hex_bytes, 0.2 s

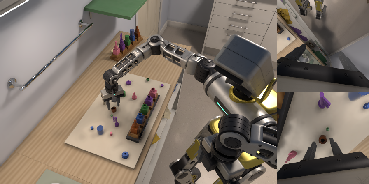R -125 981 879, 0 100 0, -91 0 -42, 45. L 216 633 308, 0 100 0, 35 0 -94, 110. Base. Camera 1837, 1 70 71, 100 -1 0

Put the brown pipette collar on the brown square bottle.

80A80488980080080096D800800800800800800000800800800
